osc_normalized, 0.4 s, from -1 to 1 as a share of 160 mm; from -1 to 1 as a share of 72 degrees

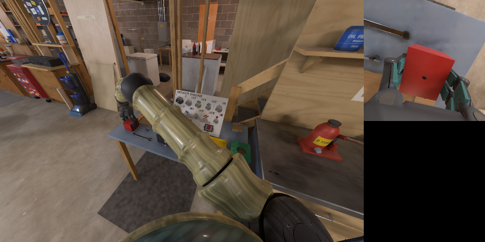R 999 -103 59, 0 -1 -100, 81 58 -1, 76. Base. Head -32 38. Camera 123 -46 681, 67 -42 -62, -53 -85 0

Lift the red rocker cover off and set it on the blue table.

[0.002, -0.001, -0.031, 0.000, 0.000, 0.000, -0.27, 0.000, 0.000, 0.000, 0.000, 0.000]
